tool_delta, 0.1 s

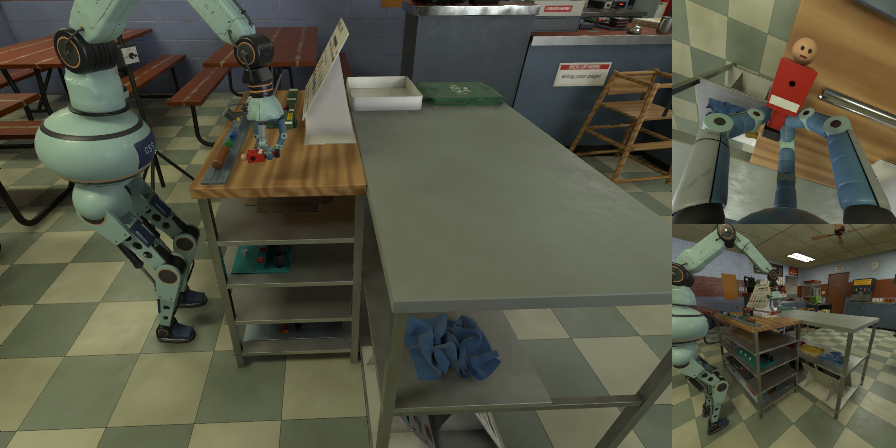R -176 420 967, 8 99 -8, 14 7 99, 10, tips 0 -23 146, 10 5 142, -1 5 144. Base. Camera 1332, 0 56 83, 100 0 0

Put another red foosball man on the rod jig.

R501509499502499502490t500520490i484491489m519484483 B500500500
